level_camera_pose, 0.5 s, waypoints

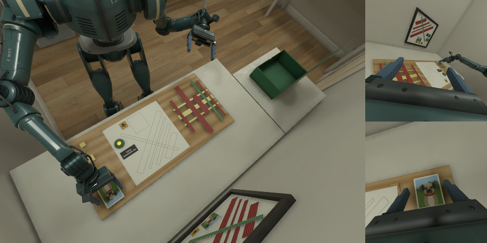R -189 748 -44, 35 81 -47, -80 0 -60, 88. L 168 562 547, -7 7 -100, -97 -26 5, 110. Base. Camera 802, 14 93 35, 99 -15 0
R453687239535581453420500440088 L542640387493507400403474505110 B500500500

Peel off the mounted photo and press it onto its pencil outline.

R452692238535581453420500440085
